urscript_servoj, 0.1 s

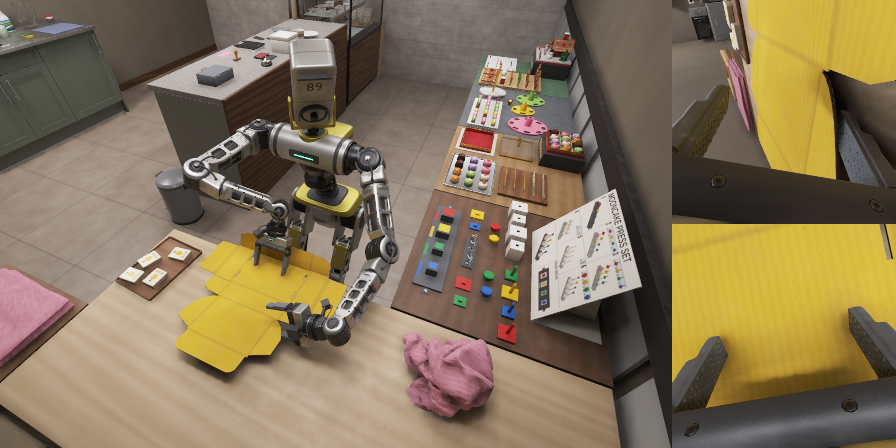R joints 89 11 -113 118 47 -81 114, 385 4 868, 53 3 -85, 5 -100 0, 100. L joints 51 30 -39 50 117 -80 162, 565 154 905, 7 -93 -36, 31 36 -88, 85. Torso joints 403. Base. Camera 943 541 1780, -65 -32 -69, -45 89 0
servoj([1.5610, 0.1988, -1.9712, 2.0618, 0.8243, -1.4173, 1.9880]) # right
rq_move(24) # right
servoj([0.8927, 0.5275, -0.6881, 0.8735, 2.0393, -1.3977, 2.8301]) # left
rq_move(59) # left
set_torso([0.403])
set_base([0.000, 0.000, 0.0000])

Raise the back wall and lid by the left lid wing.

servoj([1.5359, 0.1980, -1.9928, 2.0329, 0.8135, -1.3868, 1.9781]) # right
rq_move(23) # right
servoj([0.9006, 0.5214, -0.6895, 0.8582, 2.0390, -1.4036, 2.8270]) # left
set_torso([0.402])
set_base([0.000, 0.000, 0.0003])
